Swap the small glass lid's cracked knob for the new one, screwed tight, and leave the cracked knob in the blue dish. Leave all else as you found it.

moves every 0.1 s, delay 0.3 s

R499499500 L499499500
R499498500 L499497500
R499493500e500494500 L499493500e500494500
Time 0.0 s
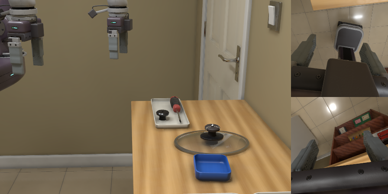C518 R424562511501600500524500597094e366466511 L480568584500600501476501403094e420477595

R499487500e500487500 L499487500e500487500
R499480500e500481500 L499481500e501481500
R498476500e499478500 L498476500e499479500
R499472500e497477500 L498472500e498477500
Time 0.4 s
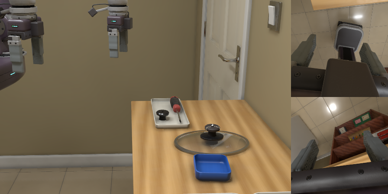C518 R424559511500600500524500597094e366464511 L480565584500600501476501403094e420474595

R499476500e499478500 L499475500e499478500
R499478500e500479500 L499477500e501479500
R499479500e501479500 L499479500e501479500
R499478500e500478500 L499478500e500479500
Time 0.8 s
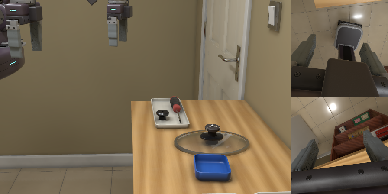C518 R424548511501600500524500597094e365455511 L480555584500600501476501403094e420465595

R498478501e500478500 L499477500e500478500
R498478501e500478500 L499478500e500478500
R499477500e500478500 L498477500e500478500
R499477500e501477500 L499477500e500478500
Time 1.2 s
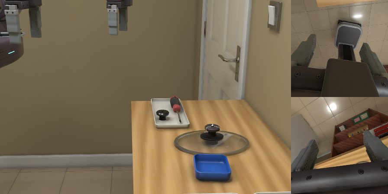C518 R424540511500600500524500597094e365446511 L480546584500600501476501403094e420456595

R499478500e501478500 L499478500e500479500
R499478500e500479500 L499478500e500479500
R499478500e500479500 L499478501e500479500
R498479500e501478500 L498478501e500479500
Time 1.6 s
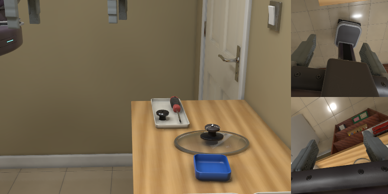C518 R424530511500600500524500597094e365436511 L480536584500600501476501403094e420447595

R498483500e503479500 L498482500e501480500
R499487500e504483500 L499487500e503484499
hold
L499498500
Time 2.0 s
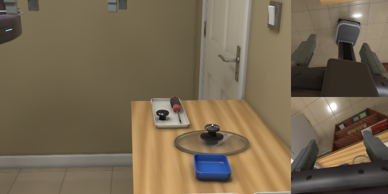C518 R424522511500600500524500597094e365427511 L480528584500600501476501403094e420438595

hold
hold
hold
hold
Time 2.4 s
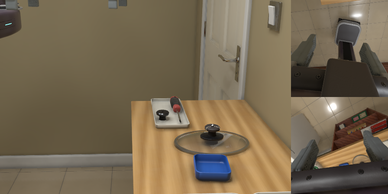C518 R424521511500600500524500597094e366425511 L480527584500600501476501403094e420436595

B505499503
B513496507
B524493513
B535490519
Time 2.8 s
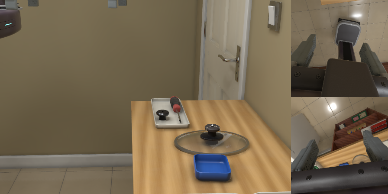C518 R424520511501600500524500597094e367425511 L480527585500600501476501403094e421436595

B545488524
B551486527
B557484531
B561483534
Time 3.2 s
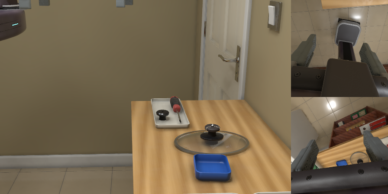C518 R438520509501600500519500598094e382425505 L490526585500600501481501402094e431436591

B563483535
B564484534
B563484533
B559484532
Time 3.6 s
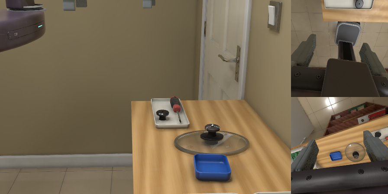C518 R467521504500600500510500600094e409425496 L511527585500600501490501400094e451436586

B552486529
B546488525
B537490520
B527492515
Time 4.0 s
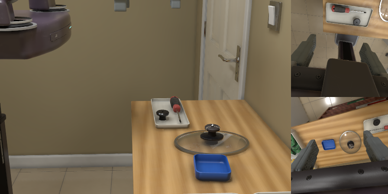C518 R495521503500600500500500600094e438425489 L532527588500600501500501400094e470436583

B516495509
B507498504
hold
hold
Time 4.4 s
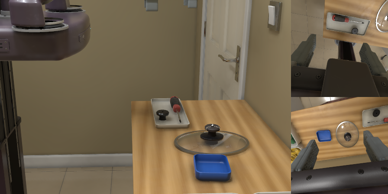C518 R508521504500600500496500600094e451425487 L541527590500600501504501400094e480435583

hold
hold
hold
hold
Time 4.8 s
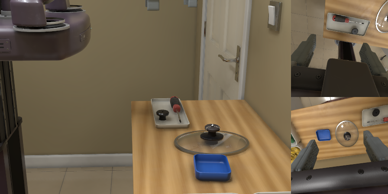C518 R507520504501600500496500600094e452425487 L540526590500600501504501400094e481436583

hold
hold
R508504503500492499466 L495513495500490500460
R520509506501483498500 L494529490500479500460
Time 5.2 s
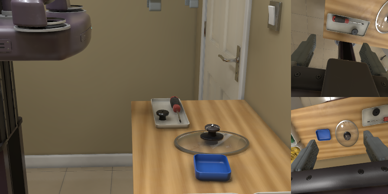C518 R509521504500600500496500600094e453425487 L541527590500600501504501400094e481436583

R527512507501478497500 L495538488500474500460
R529513508500476496500 L495540487500472500477
R529513508500476495500 L493539487500472500500
R528513508500476495500 L491539486500471499500
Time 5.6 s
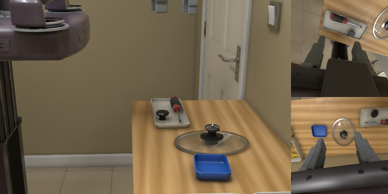C518 R515524506502600501476499597060e460427489 L539537587500600501528501404049e484438582

R527512508500476496500 L491538486500472499500
R527513508499476496500 L491539487500472500500
R529513508499476495500 L493540487500471500500
R528513508499477495500 L494540487500471499500
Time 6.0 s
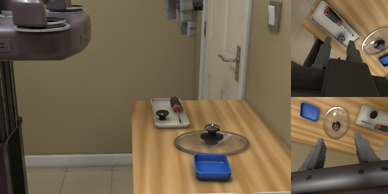C518 R528529510507600502444502583060e470430492 L536554581500600501564501424035e491444579

R524511507499479495500 L493540486500472499500
R519508506499483496500 L491541486500472499500
R510503503500491498500 L491540486500472499500
R502500501500497499500 L492542487500472499500
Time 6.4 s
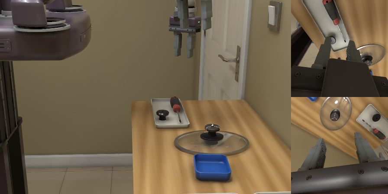C518 R539535513512599504420507560060e480435495 L534571576499600501590501457035e499454576

R499499500 L493546489500476500500
L495548491500481499500
L497542495499489499500
L498532498
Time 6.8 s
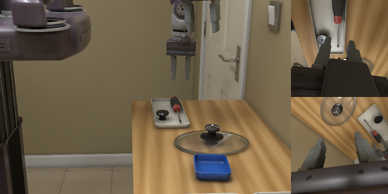C518 R542536514513599504416509553060e482437496 L531590570499600501600501494035e507468571

L499517500
L499505500500500499500
L499499500
hold
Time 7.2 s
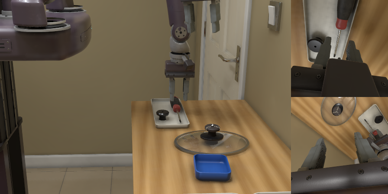C518 R542536514513599504416509553060e482437496 L530604569499600500600501504035e511480570

hold
hold
R499499500
L499498500
hold
